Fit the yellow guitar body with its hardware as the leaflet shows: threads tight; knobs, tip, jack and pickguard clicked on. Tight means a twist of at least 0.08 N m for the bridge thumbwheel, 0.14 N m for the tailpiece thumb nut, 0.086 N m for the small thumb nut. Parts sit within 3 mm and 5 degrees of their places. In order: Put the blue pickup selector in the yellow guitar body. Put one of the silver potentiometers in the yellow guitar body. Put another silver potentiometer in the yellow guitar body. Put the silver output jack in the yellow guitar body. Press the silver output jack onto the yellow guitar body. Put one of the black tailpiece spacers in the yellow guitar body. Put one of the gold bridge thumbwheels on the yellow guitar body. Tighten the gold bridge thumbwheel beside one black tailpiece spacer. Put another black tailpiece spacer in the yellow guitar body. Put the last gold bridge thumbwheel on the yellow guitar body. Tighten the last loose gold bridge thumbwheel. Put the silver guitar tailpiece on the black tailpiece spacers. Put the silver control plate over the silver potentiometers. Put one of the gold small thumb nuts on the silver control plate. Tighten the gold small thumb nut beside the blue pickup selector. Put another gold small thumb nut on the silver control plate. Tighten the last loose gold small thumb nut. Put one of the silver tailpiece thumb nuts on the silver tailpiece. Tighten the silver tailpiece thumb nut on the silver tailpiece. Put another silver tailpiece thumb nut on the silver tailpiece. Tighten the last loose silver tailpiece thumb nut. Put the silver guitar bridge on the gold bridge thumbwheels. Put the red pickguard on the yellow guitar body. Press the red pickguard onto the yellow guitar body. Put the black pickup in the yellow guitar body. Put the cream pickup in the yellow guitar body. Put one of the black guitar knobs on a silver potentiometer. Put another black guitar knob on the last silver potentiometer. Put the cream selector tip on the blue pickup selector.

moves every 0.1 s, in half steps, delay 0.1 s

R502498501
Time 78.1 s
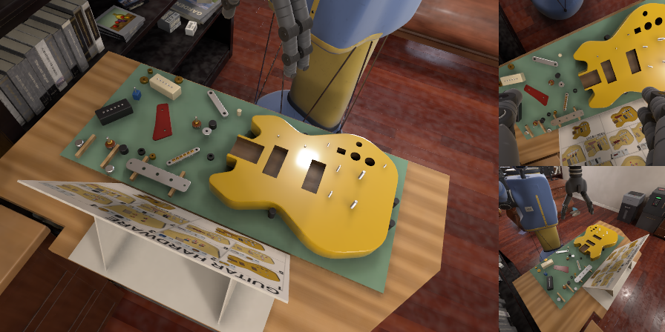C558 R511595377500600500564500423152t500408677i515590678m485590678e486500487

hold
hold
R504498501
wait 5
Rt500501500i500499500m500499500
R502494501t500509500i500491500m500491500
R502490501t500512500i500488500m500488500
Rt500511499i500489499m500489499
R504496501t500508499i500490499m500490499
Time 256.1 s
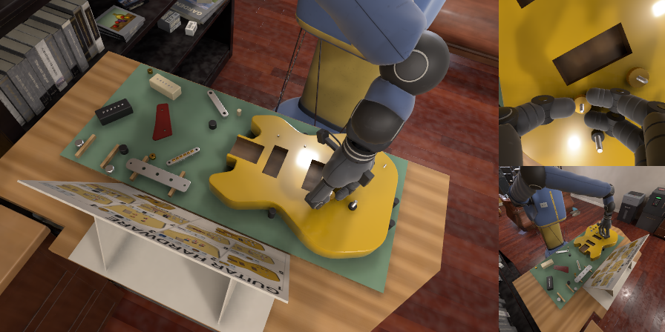C558 R556664334500600500586500551011t500481659i515514660m485514660e500548425

R501498504500560500500
hold
hold
Rm500494497
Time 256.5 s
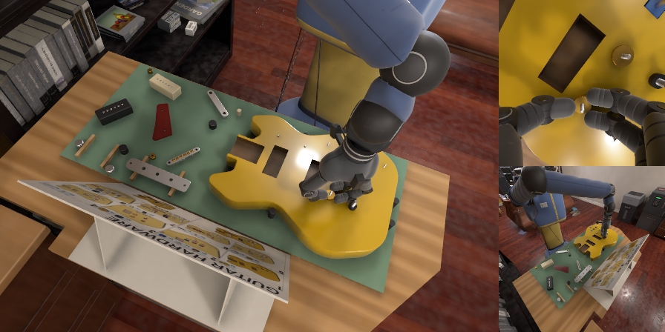C558 R556664334500600500598500518011t500481659i515514660m485514660e497553424

R502498505500498500500t500504499i500497499m500497499e508490501
R501498504500490500500t500499500i500501500m500501500e515482501
R501496503499454502500t500498500i500502500m500502500e518474504
R501494503499418502500t500497500i500503500m500503500
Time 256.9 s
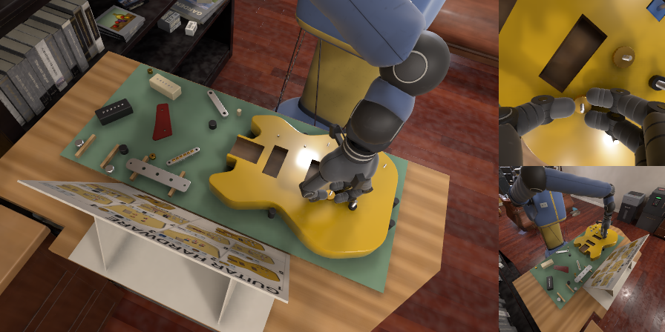C558 R556664334500600500598500520011t500481659i515514660m485514660e498551424

R504492501500398500500t500497500i500503500m500503500e527462507
R504494501500394500500t500499500i500503500m500504500e532460507
R502494501500392500500t500501500
R502496501500394500500m500501500
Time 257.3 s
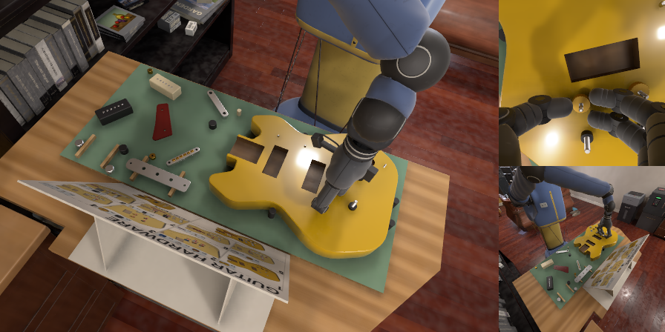C558 R556664334499600500556500583018t500478659i515518660m485519661e504542426

R502498501500392500500
R502500501500388500500e542462506
R502500501500388500500
R504502501500388500500
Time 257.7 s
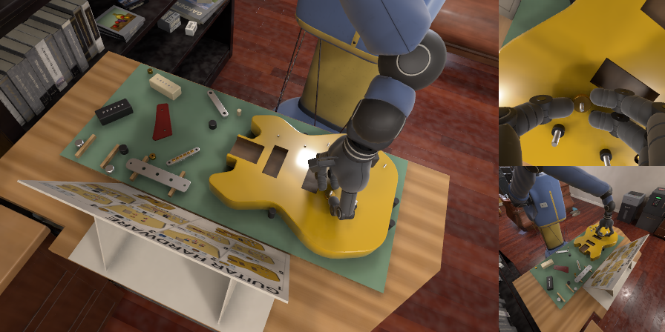C558 R556664334500600500480500598018t500479659i515519660m485519661e511534428

R504504501500416500500
R501500503500462500500
R499498502
hold
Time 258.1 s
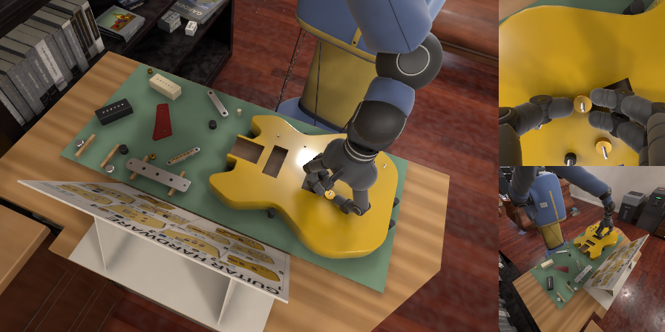C558 R556665334499600500436499577018t500479659i515519660m485519661e517528429

Ri500499500m500499500
Ri500495500m500494500
Re491512495
Ri500494500m500494500
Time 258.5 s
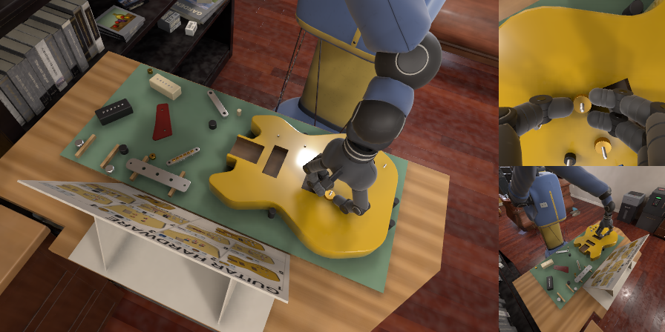C558 R556665334500600500437500577015t500479659i515516661m485516661e517528430

R502500501498502499500i500499499m500494499e481520493
Rm500494499e481520493
R502500501500502500500t500503498i500497498m500499499
R502498501500508500500t500506497i500494498m500498498
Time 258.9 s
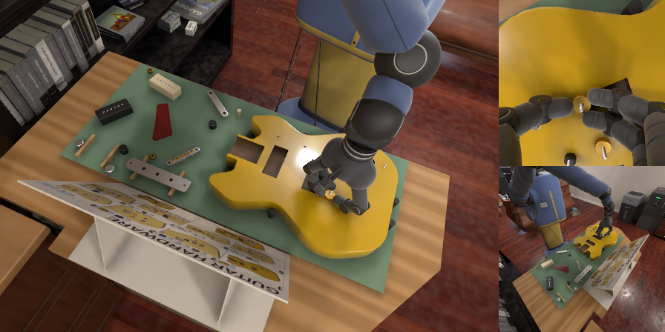C558 R556665334500600499437500578013t500478659i515515660m485511661e514531429

R504498501500520500500t500509496i500493497m500496497
R502498501500548500500t500507497m500496498
R502498501500580500500t500505497i500494497m500497498
R502500501500600500500t500506497i500493497
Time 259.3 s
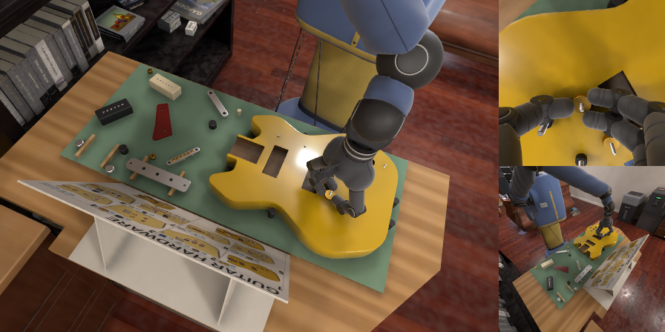C558 R556664334500600499459500591011t500480659i515515661m485512660e511533429

R502500501500606500500m500496498
R501500503500608500500t500507497i500492496m500495497e469544487
R501500503498606499500
R499500502498602499500t500508497i500491496e478536490
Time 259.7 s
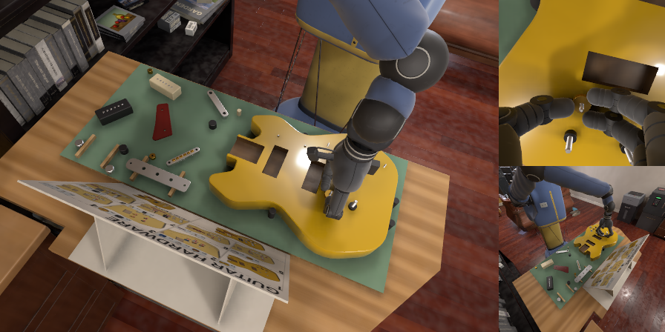C558 R556664334499600499534501594011t500480658i515515661m485512660e504541426

R499500504501592498500e486528493
R501500504501588498500
R501500504500596500500
R501500504500592500500
